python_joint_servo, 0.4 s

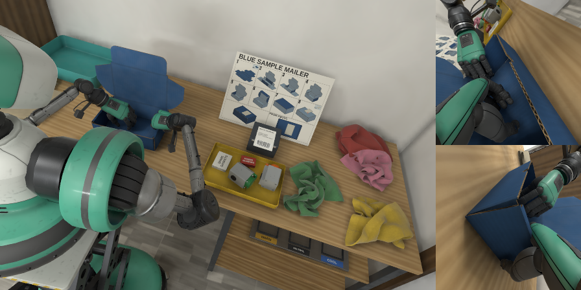R joints 23 35 -25 97 65 -54 -80, 539 -150 19, 53 1 -85, 6 100 5, 4, tips 14 37 123, 21 55 124, 4 56 123, -12 57 121, -27 58 109. L joints 35 13 -32 87 53 -75 -64, 510 11 20, 23 -2 -97, 2 100 -1, 31, tips 15 -24 124, 21 -70 126, 4 -70 125, -13 -70 122, -27 -72 109. Torso joints 255. Base. Camera -229 -397 854, 67 1 -75, 17 -98 14
right.servo_j([0.405, 0.605, -0.430, 1.689, 1.139, -0.951, -1.390])
right.gripper.move(0.004)
right.move_thumb(0.014, 0.037, 0.123)
right.move_index(0.021, 0.055, 0.124)
right.move_middle(0.004, 0.056, 0.123)
right.move_ring(-0.012, 0.057, 0.121)
right.move_little(-0.027, 0.058, 0.109)
left.servo_j([0.612, 0.234, -0.557, 1.512, 0.928, -1.312, -1.121])
left.gripper.move(0.031)
left.move_thumb(0.015, -0.024, 0.124)
left.move_index(0.021, -0.070, 0.126)
left.move_middle(0.004, -0.070, 0.125)
left.move_ring(-0.013, -0.070, 0.122)
left.move_little(-0.027, -0.072, 0.109)
torso.move(0.255)
base.move(0.000, 0.000, 0.000)

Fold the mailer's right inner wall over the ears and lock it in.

right.servo_j([0.396, 0.605, -0.427, 1.684, 1.161, -0.938, -1.428])
right.gripper.move(0.008)
right.move_thumb(0.014, 0.035, 0.124)
right.move_index(0.020, 0.057, 0.124)
right.move_middle(0.004, 0.059, 0.123)
right.move_ring(-0.012, 0.060, 0.121)
right.move_little(-0.028, 0.061, 0.110)
left.servo_j([0.616, 0.232, -0.568, 1.492, 0.917, -1.315, -1.126])
left.move_index(0.023, -0.071, 0.127)
left.move_middle(0.004, -0.070, 0.126)
torso.move(0.254)
